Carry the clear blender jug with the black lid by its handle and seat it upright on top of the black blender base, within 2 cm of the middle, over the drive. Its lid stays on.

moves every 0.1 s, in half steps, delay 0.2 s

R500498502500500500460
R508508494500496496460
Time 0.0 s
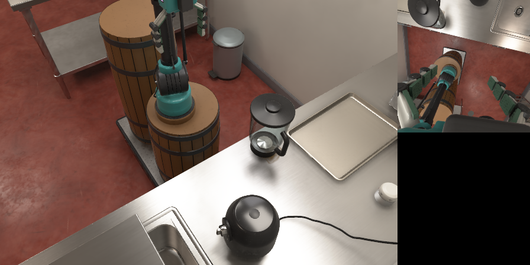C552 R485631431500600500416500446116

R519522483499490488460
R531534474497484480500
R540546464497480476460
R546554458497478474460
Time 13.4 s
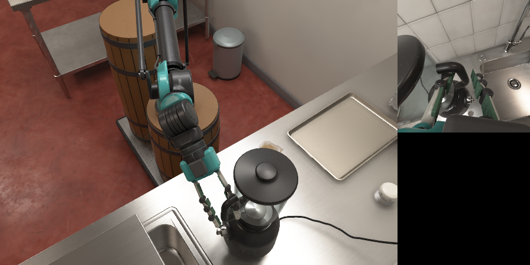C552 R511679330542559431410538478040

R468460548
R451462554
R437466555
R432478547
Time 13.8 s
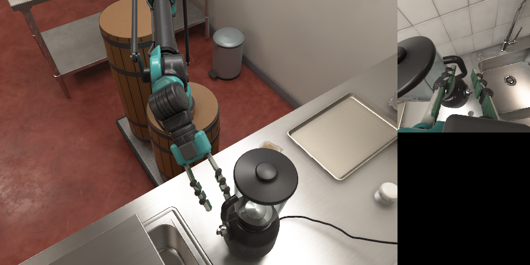C552 R503671340542559431410538478040

R432488537
R441494527
R453498520
R473498511
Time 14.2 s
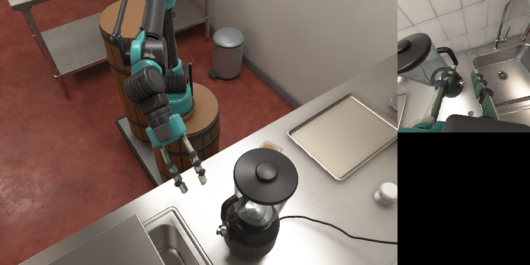C552 R489668348543559431410538477040

hold
hold
hold
hold
hold
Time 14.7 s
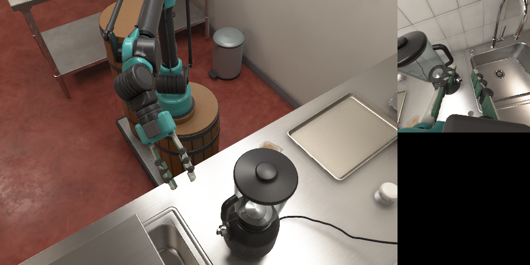C552 R485668349542559431410538478040

R500498500
hold
hold
hold
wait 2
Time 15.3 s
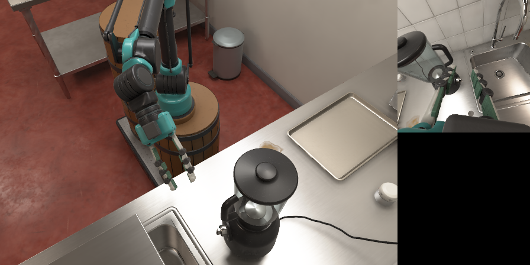C552 R485669349542559431410538477040

hold
hold
hold
hold
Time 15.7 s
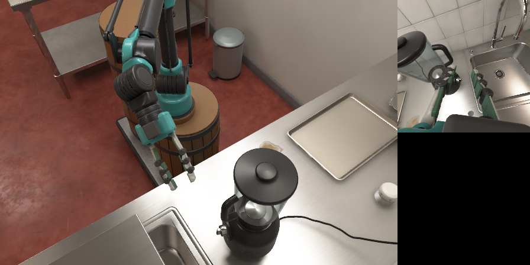C552 R485669349542559431410538478040

hold
hold
hold
hold
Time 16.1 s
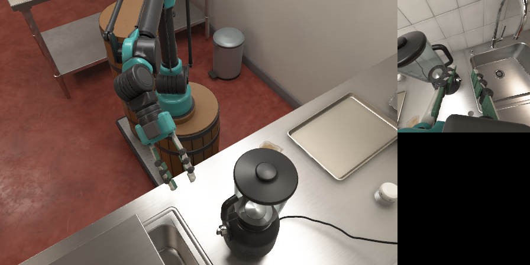C552 R485669349542559431410538478040

done
